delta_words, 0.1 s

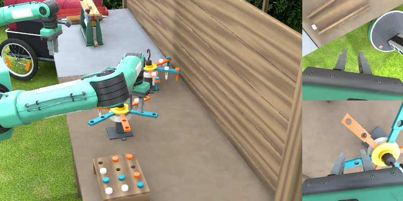R -56 868 1480, 2 100 1, -90 1 43, 38. L -456 782 1868, 1 100 0, -37 0 -93, 28. Base. Camera 1038, 0 49 87, 100 -1 0

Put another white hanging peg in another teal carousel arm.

R left 22 down 1 near 63 tipnear 1 ccw 9 L right 0 B500500500
